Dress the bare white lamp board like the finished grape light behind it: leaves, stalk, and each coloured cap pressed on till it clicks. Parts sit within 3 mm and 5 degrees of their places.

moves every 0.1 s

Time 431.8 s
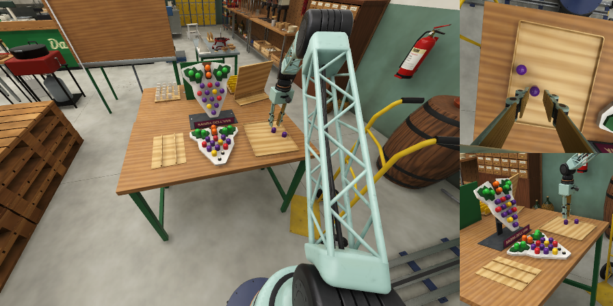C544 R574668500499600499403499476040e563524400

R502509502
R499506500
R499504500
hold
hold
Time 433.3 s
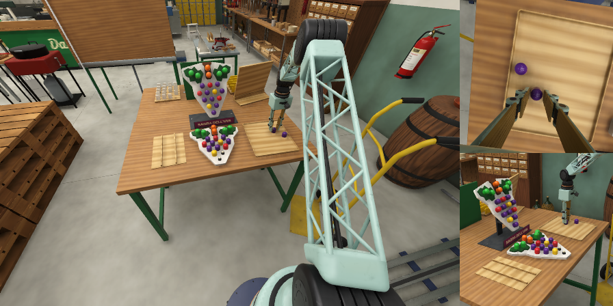C544 R575678501500600500403500476039e564529402

hold
hold
hold
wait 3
R500489500
R499478499
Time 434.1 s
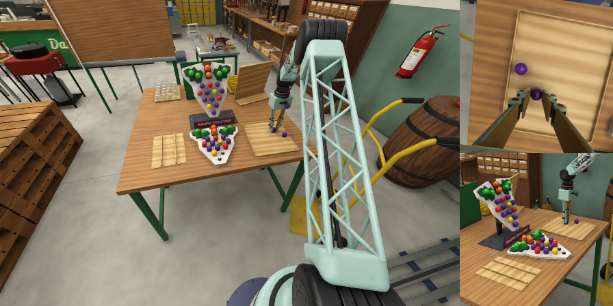C544 R575678501500600500403500476033e564528402

R493470496
R486473491
R475476484
R466478477
R458484472
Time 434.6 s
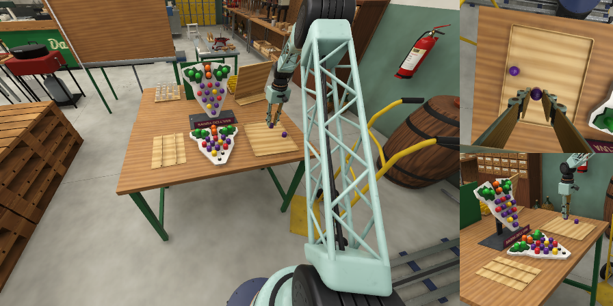C544 R566663495500600501403500476033e558514395

R455490470
R454496470
R454499469
R454500469
R454500469
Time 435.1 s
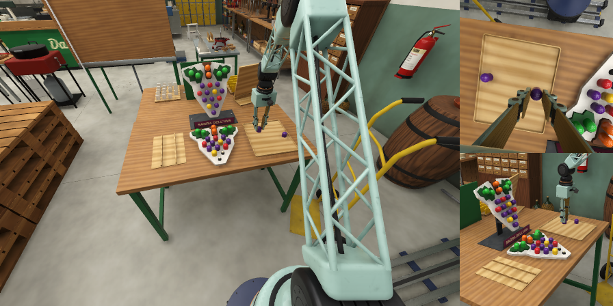C544 R542660479501600501403501476033e543501387

R454500469
R454500469
R454499470
R454500470
R454500470
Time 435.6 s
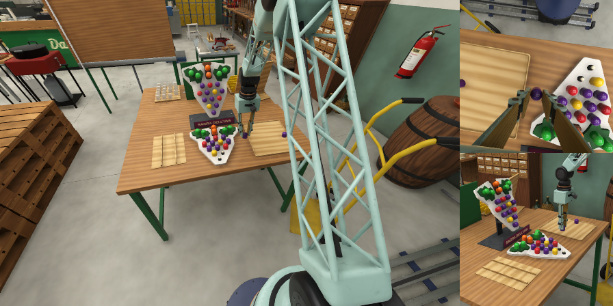C544 R521660464501600501403501476033e529492379

R454500469
R454501469
R455502470
R458503473
R464505476
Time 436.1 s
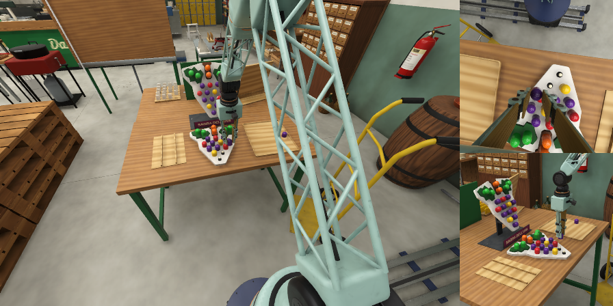C544 R495661447501600501403501476033e515487371

R473506482
R483507488
R492508495
R498509499
R500507500
